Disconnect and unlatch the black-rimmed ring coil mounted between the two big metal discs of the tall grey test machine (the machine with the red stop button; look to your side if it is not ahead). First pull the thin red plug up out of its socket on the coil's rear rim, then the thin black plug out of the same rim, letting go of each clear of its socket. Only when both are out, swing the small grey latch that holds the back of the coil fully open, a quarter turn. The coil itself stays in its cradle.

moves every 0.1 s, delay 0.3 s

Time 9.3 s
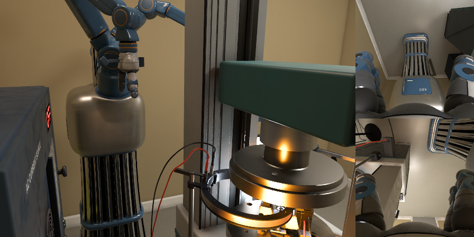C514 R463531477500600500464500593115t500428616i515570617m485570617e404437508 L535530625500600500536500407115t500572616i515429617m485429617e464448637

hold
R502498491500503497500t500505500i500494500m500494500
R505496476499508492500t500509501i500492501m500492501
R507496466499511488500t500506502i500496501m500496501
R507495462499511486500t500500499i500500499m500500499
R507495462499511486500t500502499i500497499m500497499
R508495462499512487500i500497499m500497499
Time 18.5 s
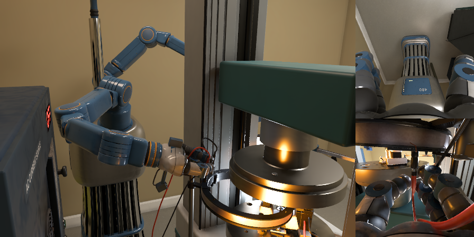C514 R519568409595525517484494599005t500483616i517512620m490510619e421554461 L535567625500600500536500407115t500572616i515429617m485429617e464485637

Rt500513491i499488491m496488494
Rt500514491i500486491m496487493
hold
hold
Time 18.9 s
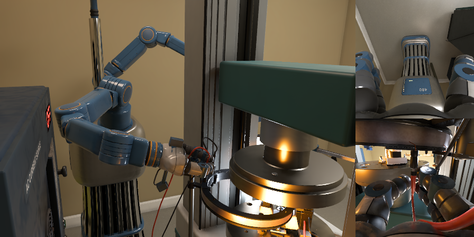C514 R519568409595525517484494599003t500484615i516510620m489509619e421554461 L535567625500600500536500407115t500572616i515429617m485429617e464485637

hold
hold
R500497501
R500496501
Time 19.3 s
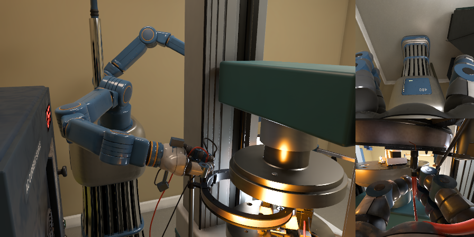C514 R520568409595525517484494599000t500487614i516509619m489507618e421554461 L535567625500600500536500407115t500572616i515429617m485429617e464485637

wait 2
R500494501
R500491500
R500488500
R499488500
R498490500i497491494
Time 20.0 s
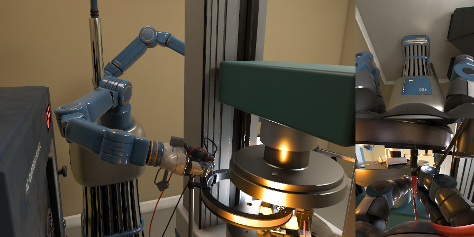C514 R520567409595525517484494599000t500487613i518508619m490506617e420554461 L535567625500600500536500407115t500572616i515429617m485429617e464485637

R499490500
Ri498493496
R497494500
Ri498493496
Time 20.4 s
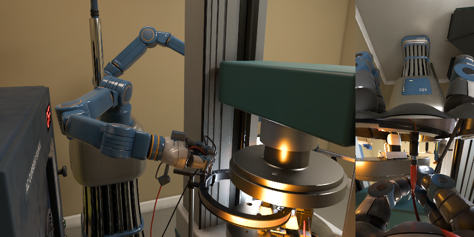C514 R521563409595525517484493599000t500490612i517503616m488503616e421551461 L535567625500600500536500407115t500572616i515429617m485429617e464485637

Rt500507495
R499499500500500500500
Rm499493496
hold
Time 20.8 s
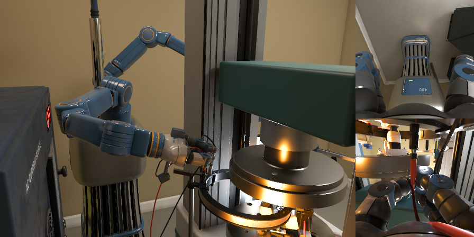C514 R521562409595525517484494599000t500491612i517503616m486503616e421551461 L535567625500600500536500407115t500572616i515429617m485429617e464485637

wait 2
Rt500504497i498497498m499497498
Rt500497501i498507502m499507501 L499499500
Rt500491504i498513502m500513502
Rt500489504i498515501m500515502
R499499501t500490504i499515501m500516502
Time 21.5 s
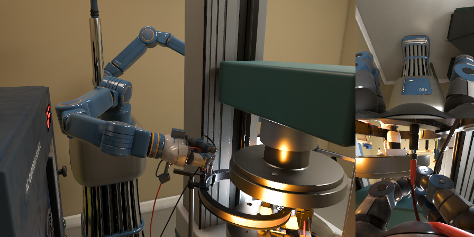C514 R521562409595525517484493598000t500491612i517503616m485502616e421551461 L535567625500600500536500407115t500572616i515429617m485429617e464485637

Rt500493502i498514500m499514500
Rt500498501i498511500m500506500
Ri498509500
R498504500t500499499i498508499m500501500
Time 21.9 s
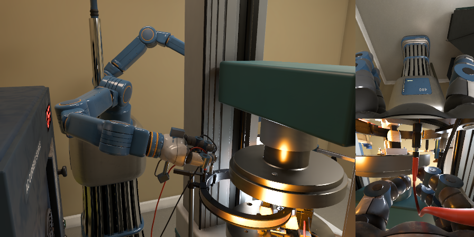C514 R520562409595525517484494599012t500480616i516515617m485515618e421551461 L535567625500600500536500407115t500572616i515429617m485429617e464485637

R496509500
R496512500i499503500
R496511500i500501501
R497508500i501499501
